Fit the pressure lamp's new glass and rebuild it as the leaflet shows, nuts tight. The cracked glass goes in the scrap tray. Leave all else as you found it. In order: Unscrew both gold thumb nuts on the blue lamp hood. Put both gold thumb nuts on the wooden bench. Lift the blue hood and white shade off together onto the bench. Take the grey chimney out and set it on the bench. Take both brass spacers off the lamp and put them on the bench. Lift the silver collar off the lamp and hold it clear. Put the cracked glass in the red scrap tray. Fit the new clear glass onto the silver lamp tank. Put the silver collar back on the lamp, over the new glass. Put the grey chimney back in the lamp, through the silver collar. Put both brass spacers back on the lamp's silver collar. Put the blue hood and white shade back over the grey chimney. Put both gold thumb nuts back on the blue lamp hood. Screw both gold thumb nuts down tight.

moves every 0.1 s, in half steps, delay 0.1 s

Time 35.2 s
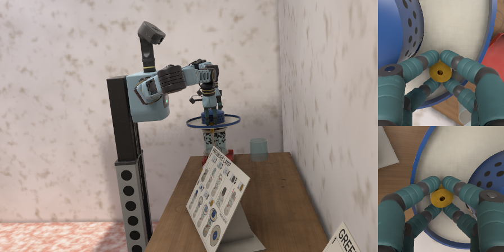C512 R517578634502598518505482598000t519493631i519508631m481510631r481494631e478520558 L524579684497598482461515591000t519506631i519491631m481492631r481510630e514522769

Rt500502499i500496498m500495498r500505498 Lr500496501
R499500502501474494500i500496498m500494498 L498500500501474504500t500497498i500505498m500503498r500497498
R499500502499428486500 L498500500501428512500m500503498r500498498
R496500501497386478500e502502501 L498500500503386520500t500496499i500506498m500504498r500497498
R496498501496360474500 L498498500504360526500e498484499
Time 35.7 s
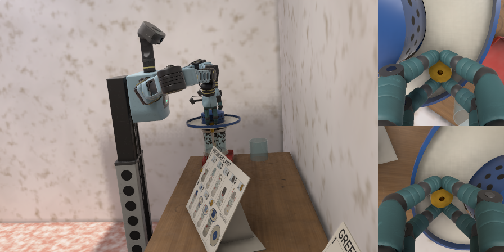C512 R517578635502598518483482597000t519494631i519508631m481509631r481494631e479520558 L524579684497598482442513581000t519506631i519492631m481493631r481508631e514522769

R496498501497352472500 L498498500505352528500
R496498501497350472500 L498498500503350528500
R496498501497350472500 L496498501504350526500e496480499
R496498501495350472500 L496498501504350526500
R498498500495350472500e504504501 L496498501504350526500
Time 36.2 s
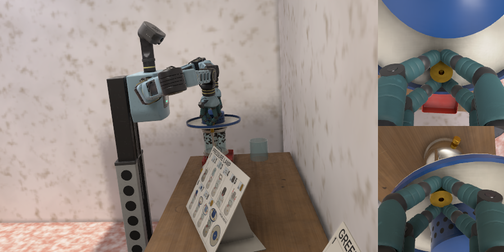C512 R517578635502598518406496533000t519494631i519507631m481508631r481493632e479522558 L524579684497598482401495489000t519506632i519492631m481494631r481508631e513518769

R498498500497350472500 L498500500502350526500e493476498
R498498500497350472500 L498500500502350526500
R496498499497350472500 L498500500503350528500
R498500499497350472500e500508498 L498498500505348528500
R498498500497350472500 L498498500505348528500
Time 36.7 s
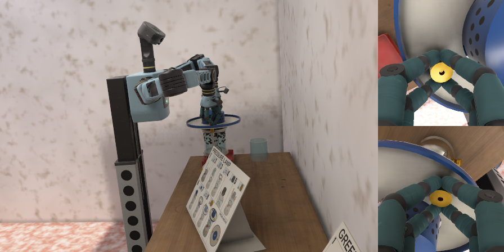C512 R517578635502598518427514433000t519493631i519507631m481507630r481493632e479523557 L524579684497598482464482408000t519505632i519492631m481494631r481508631e512513768

R498500500497350472500 L498498500505350528500e494472491
R498500500497350472500 L498498500505350528500
R498498500497348472500e500504498 L498498500505350528500
R498498500497348472500 L498498500505350528500m500505498
R498498500497350472500 L498498500505350528500e491470490
